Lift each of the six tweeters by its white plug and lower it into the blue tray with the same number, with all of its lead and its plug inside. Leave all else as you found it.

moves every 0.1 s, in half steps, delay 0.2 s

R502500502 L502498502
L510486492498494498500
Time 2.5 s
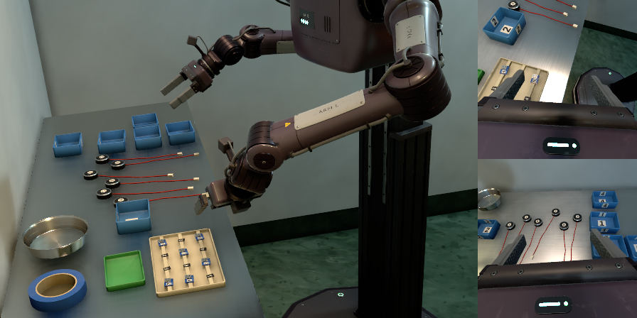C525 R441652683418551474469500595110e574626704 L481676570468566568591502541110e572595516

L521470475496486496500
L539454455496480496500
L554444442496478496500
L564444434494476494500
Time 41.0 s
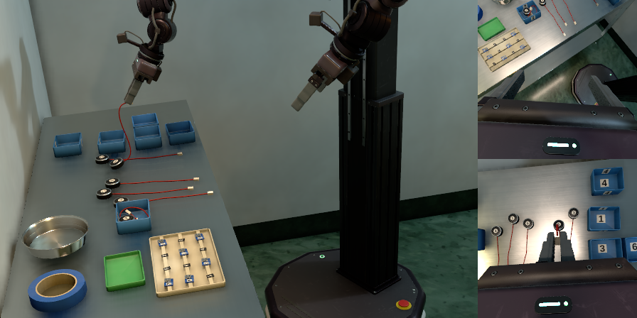C525 R415651679448584489479500598009e445549751 L530622584446579530547499588110e634537589

R464448493
R476446498e498474496
R497444516504494500500
R518446533508484501500
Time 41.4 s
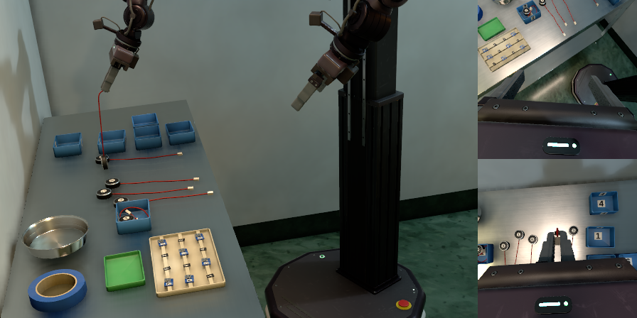C525 R400639676447584488478500598009e444545751 L530622584446579530547499588110e634537589

R539454549510470503500
R556464562514458505500
R575476576520450507500
R592484587521442510500
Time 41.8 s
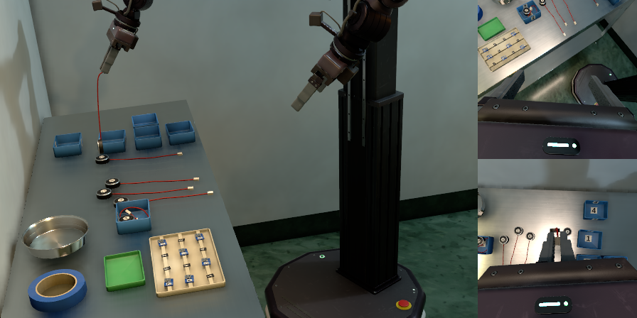C525 R403627681448584486466495594009e447539761 L530622584446579530547499588110e634538589

R602494591521438510500
R602498591521438510500
R590504583521440512500
R575508572517444511500
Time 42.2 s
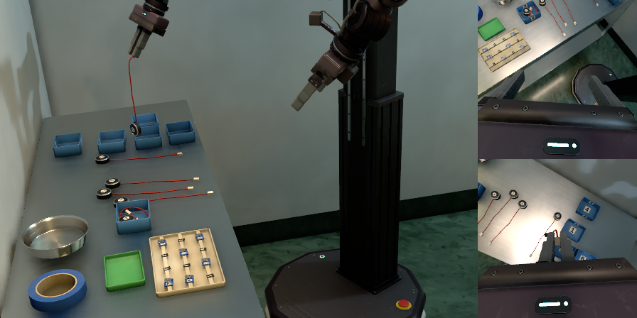C525 R422623699450584477432478570009e462541787 L530622584446579530547499588110e634538589

R560516556513454509500e620508561
R545520543511464509500
R530524528508478507500
R519524519504488502500
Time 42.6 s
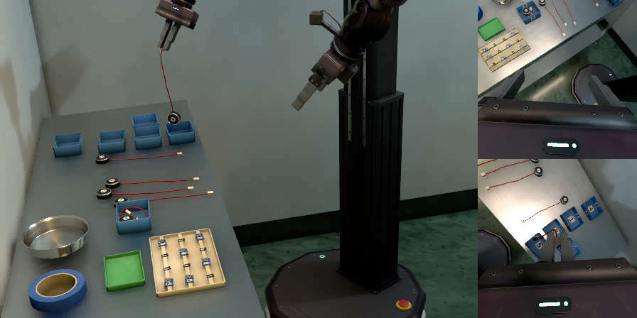C525 R440625715455584469412465533009e491544807 L530622584446579529547500588110e633538589

R507514511
hold
hold
hold
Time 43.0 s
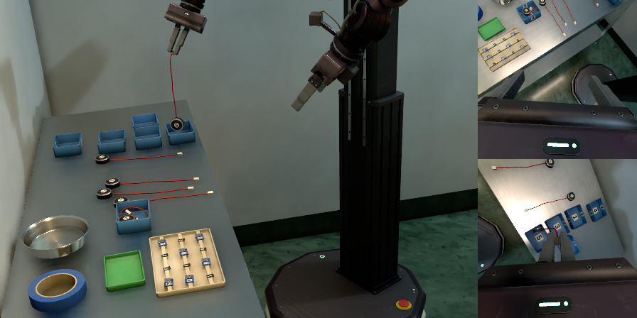C525 R444630719456584467410462522009e499542809 L530622584446579530547499588110e633538588

hold
hold
R502500500
hold
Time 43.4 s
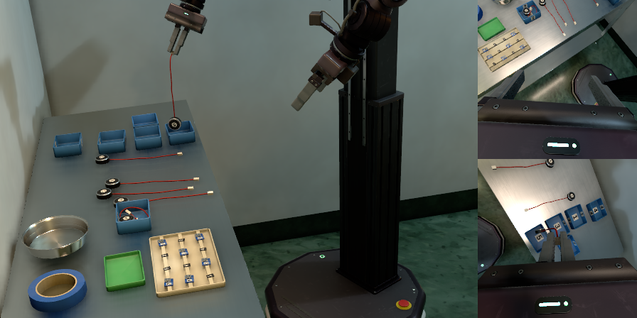C525 R444630719456584467410462522009e499542809 L530622584446579529547500588110e633538589

R502498500
hold
hold
hold
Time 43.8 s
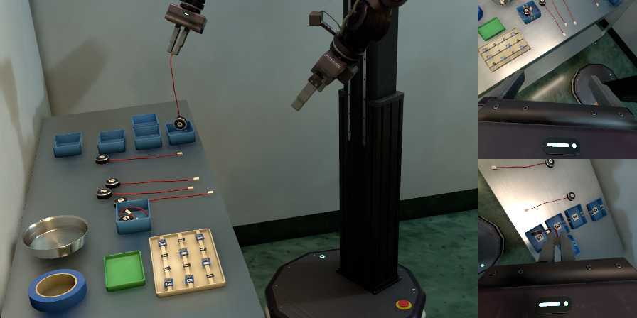C525 R444630719456584467410462522009e499542809 L530622584446579529547499588110e633538589

hold
hold
hold
hold
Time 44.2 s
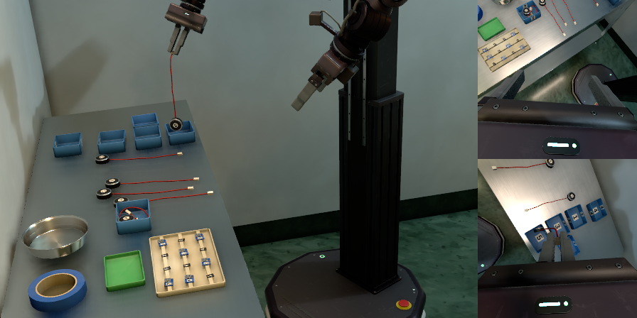C525 R444630719456584467410462522009e499542809 L530622584446579529547500588110e633538589

R502526500e471488492
R502552500498500502500e447480486
R494552504493494508500e457482487
R483540513489488511500e477486490
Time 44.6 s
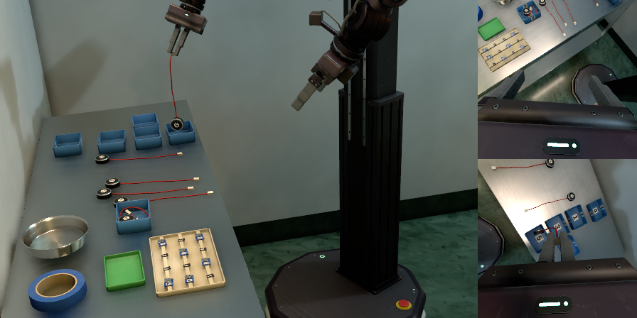C525 R444632719456584467410462522009e496541808 L530622584446579529547500588110e633537589

R472532552493490512500e494470498
R467532592502496506500e500460498
R470542612504510500500
R472556616502526494500
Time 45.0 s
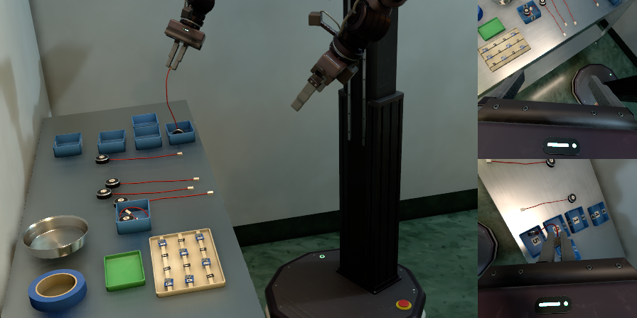C525 R440642723453579461412457518009e490536806 L530622584446579530547499588110e633538589

R478570613497542490500e467506486
R486582607495554488500e444518474
R497586596493556489500e436528467
R511578575493550489500e446536470
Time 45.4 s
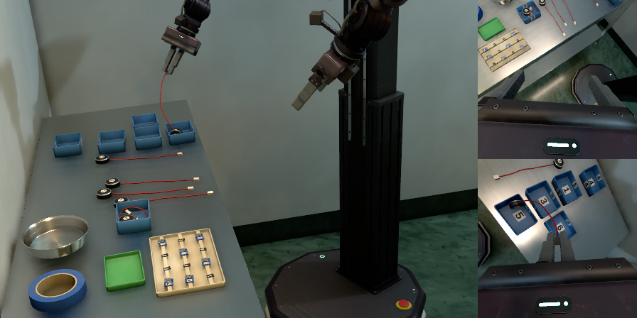C525 R434654748450581470415460534009e487533805 L530622584446579529547500588110e633538589

R538550527495542484500e469524482
R562520476495536480500
R582502446489534483500
R591494432481536487500
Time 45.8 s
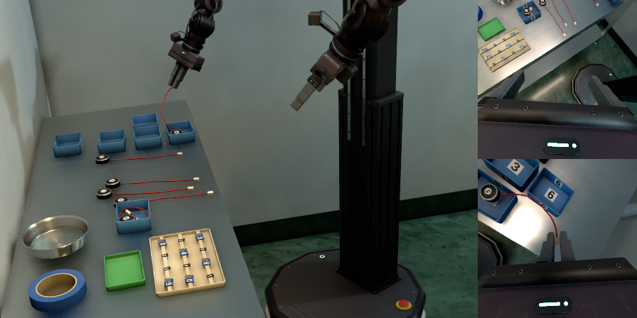C525 R437671763450585484430471565009e477539799 L530622584446579529547500588110e633538589

R585492428473540488500
R574492425467544492500
R554494424462552493500
R532498420458560495500
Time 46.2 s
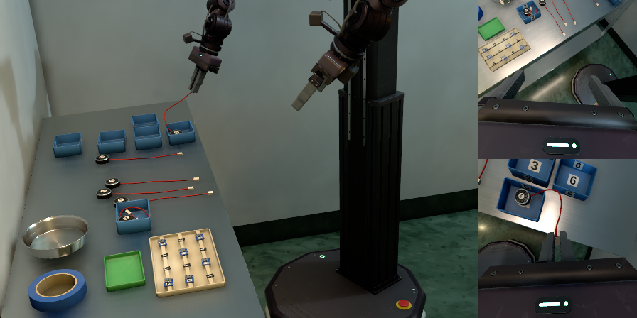C525 R455670749456589485450489586009e474542798 L530622584446579530547500588110e633537589

R514506421458564493500e474562466
R503512426460562493500
R499518432465558491500
R497520436467554490500
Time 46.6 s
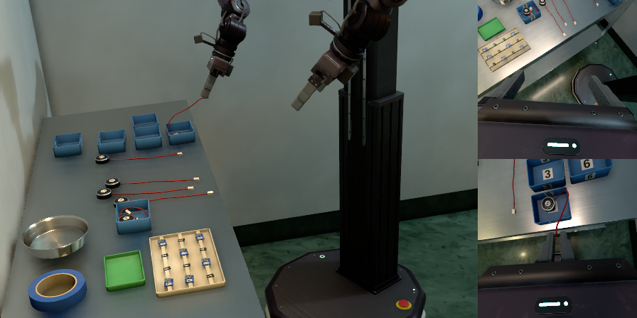C525 R462670731452585479492519598009e468554791 L530622584446579529547500588110e633538589

R496524440471550486500
R496528442471546484500
R494526445469546484500
R489522451465546481500
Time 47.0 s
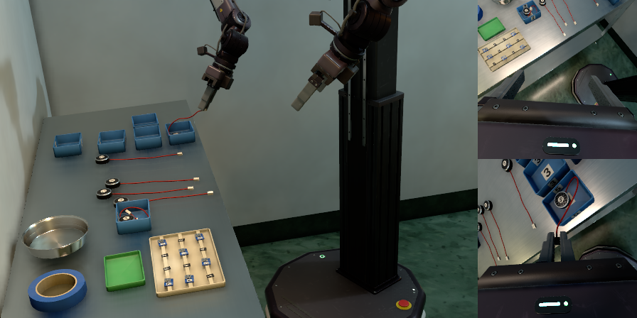C525 R462674718450584478529540587009e464565783 L530622584446579529547500588110e633538589

R477514460461548481500
R464508473461550481500
R445502488461552481500
R430498499461554481500
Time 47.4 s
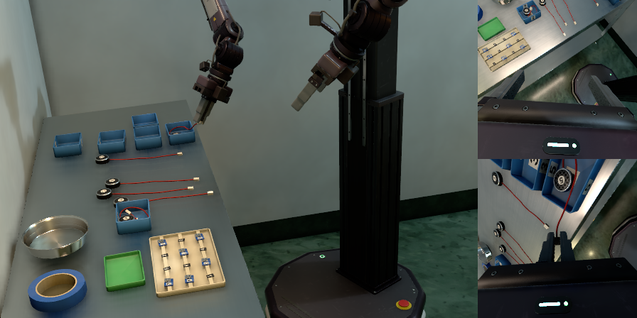C525 R458680705452584474565554553009e464571779 L530622584446579530547499588110e633538589

R423494505465554481500
R423490509469556482500
R429486515473558484500
R441486518475558484500
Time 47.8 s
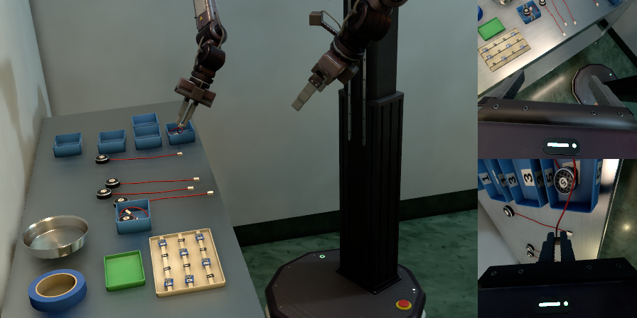C525 R444680703452582470585552506009e465569781 L530622584446579529547500588110e633538589

R460486521475558486500e498490502
R478488527473556488500
R496494532471552488500
R511502539467546486500
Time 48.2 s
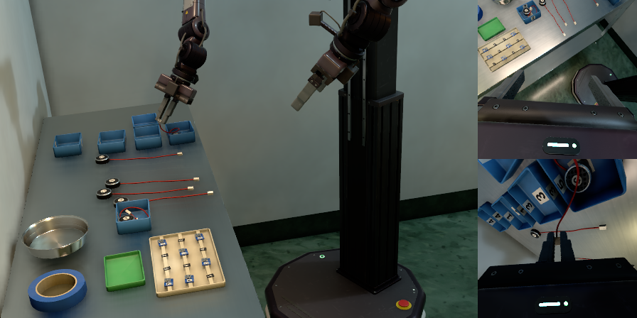C525 R430677707449583475583538459009e465566783 L530622584446579530547499588110e633538589

R525514544465544483500
R533530546463546479500
R537546543466552475500
R537556537474556472500
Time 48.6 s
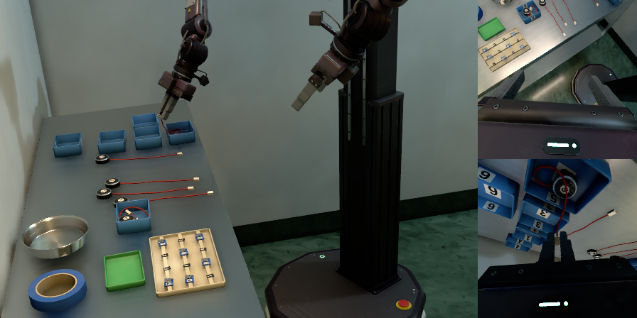C525 R432678715449582474563515424009e467564787 L530622584446579530547500588110e633538589

R534554530484556469500
R528544528494556470500
R520526524498554476500
R513512519497548486500e496506494
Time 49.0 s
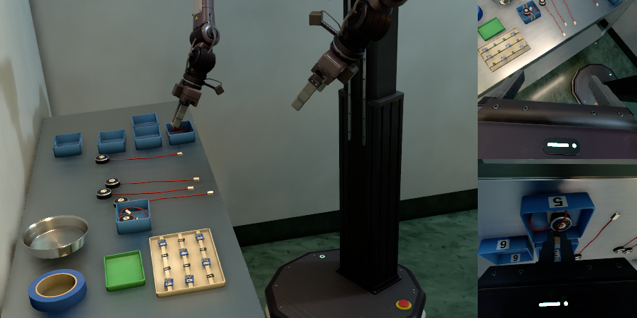C525 R440690723456587477527488404009e470568787 L530622584446579529547500588110e633538589

R507504513498530494500
hold
hold
hold
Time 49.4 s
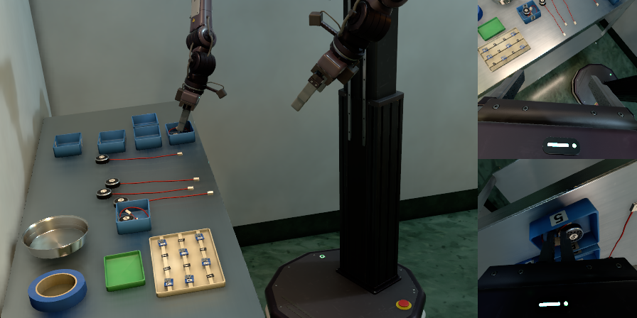C525 R443693727461591489492485401009e469570786 L530622584446579529547499588110e633538589

hold
R500498502498500500510
R502498502498500500509
R502498502500500500500
hold
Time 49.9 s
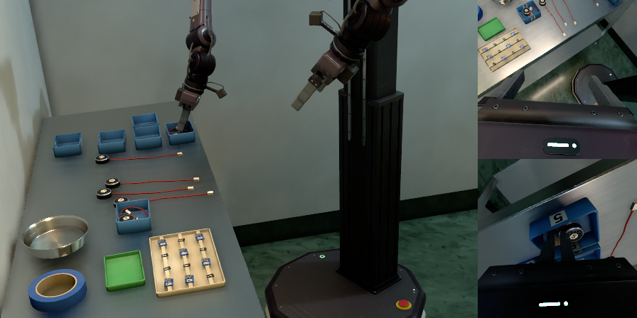C525 R443693727461592489492484402009e469569786 L530622584446579529547500588110e633538589

hold
hold
hold
hold
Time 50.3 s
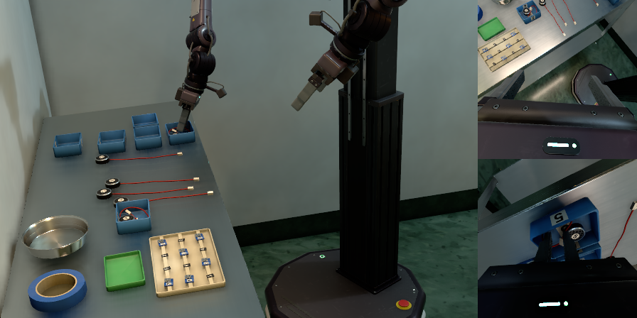C525 R443693727461592489492484402018e469569786 L530622584446579529547500588110e633538589

hold
R502478500
R502456496502496500500
R505442486508480505500
